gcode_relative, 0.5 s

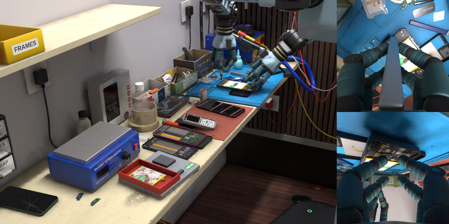R 377 -26 44, 54 46 -70, -65 76 0, 14, tips 19 -15 131, 19 15 131, -19 15 131, -19 -14 131. L 487 -3 82, 2 2 -100, -47 -88 -3, 7, tips 19 13 131, 19 -11 131, -19 -5 130, -19 6 130. Base. Camera -528 1255 645, 66 -62 -42, -70 -71 -5

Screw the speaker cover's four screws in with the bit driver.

T1 G91 G1 X0.0 Y0.0 Z0.0 A0.0 B0.0 C0.0 S17.1
T1 M100 (thumb) 0.8 1.2 -0.5
T1 M100 (index) 0.0 0.2 -1.5
T2 G91 G1 X5.5 Y-20.7 Z-0.8 A-0.3 B-0.3 C62.9 S0.0
